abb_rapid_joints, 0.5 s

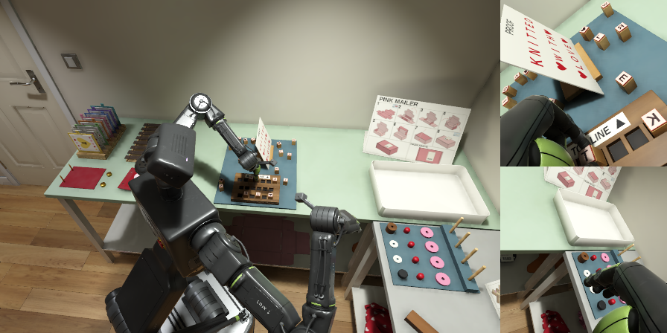R joints 31 83 10 125 87 -97 34, 360 -375 291, 0 0 -100, 100 0 0, 96, tips 15 -12 123, 21 106 124, 4 106 125, -13 107 122, -28 104 102. L joints 109 23 -125 113 68 -81 140, 462 128 60, 0 -7 -100, -71 -70 5, 6, tips 15 -33 124, 15 -62 126, 6 -45 62, -10 -43 56, -22 -42 51. Torso joints 348. Base. Camera -138 -607 1107, 42 55 -72, 78 -62 -2
T_ROB_R: MoveAbsJ [31.4,83.2,9.7,125.1,86.8,-97.3,34.0], vmax, fine, tool0;
T_ROB_R: g_MoveTo 96.0;
T_ROB_R: Set_thumb [14.9,-12.0,123.1];
T_ROB_R: Set_index [21.1,105.6,124.2];
T_ROB_R: Set_middle [3.9,106.3,125.3];
T_ROB_R: Set_ring [-12.6,106.7,121.6];
T_ROB_R: Set_little [-28.2,104.3,102.2];
T_ROB_L: MoveAbsJ [108.6,22.9,-124.9,113.4,68.0,-80.5,139.6], vmax, fine, tool0;
T_ROB_L: g_MoveTo 6.1;
T_ROB_L: Set_thumb [15.1,-32.6,124.3];
T_ROB_L: Set_index [15.2,-62.2,125.7];
T_ROB_L: Set_middle [6.2,-45.2,62.5];
T_ROB_L: Set_ring [-10.3,-42.8,55.7];
T_ROB_L: Set_little [-21.9,-41.6,51.0];
Set_torso [347.8];
Set_base [0.0,0.0,0.0];

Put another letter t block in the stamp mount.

T_ROB_R: MoveAbsJ [31.5,83.3,9.5,125.1,86.9,-97.1,34.1], vmax, fine, tool0;
T_ROB_L: MoveAbsJ [107.3,18.2,-125.8,111.1,68.1,-84.1,140.3], vmax, fine, tool0;
T_ROB_L: g_MoveTo 0.0;
T_ROB_L: Set_thumb [16.2,-47.3,119.2];
T_ROB_L: Set_index [17.3,-48.4,120.7];
T_ROB_L: Set_middle [6.2,-45.2,62.4];
T_ROB_L: Set_ring [-10.1,-42.3,55.9];
T_ROB_L: Set_little [-21.3,-40.9,51.2];
Set_base [0.1,0.0,0.0];
